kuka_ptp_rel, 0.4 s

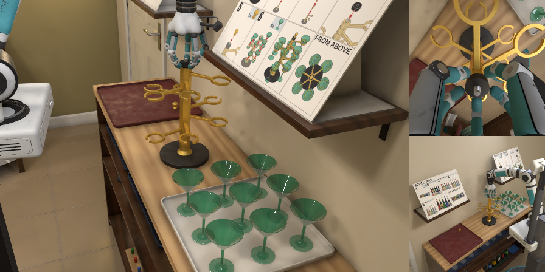R joints -14 16 95 0 70 -167, 572 125 1197, 0 0 -100, -100 -1 0, 43, tips 0 -29 146, 29 -10 147, 17 24 146, -17 24 147, -28 -9 147. Torso joints 758. Base. Camera 351 -1014 1587, 21 85 -49, 97 -23 4

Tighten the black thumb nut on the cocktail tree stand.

PTP_REL {A1 -0.08, A2 0.05, A3 -0.07, A4 -0.03, A5 0.09, A6 -1.11}
GRIP(40.7)
SET_thumb({thumb_x 0.0, thumb_y 2.0, thumb_z 0.0})
SET_index({index_x -3.3, index_y 0.8, index_z -0.3})
SET_middle({middle_x -1.3, middle_y -0.3, middle_z 0.0})
SET_ring({ring_x 0.5, ring_y -1.4, ring_z 0.0})
SET_little({little_x 2.5, little_y 0.9, little_z 0.0})
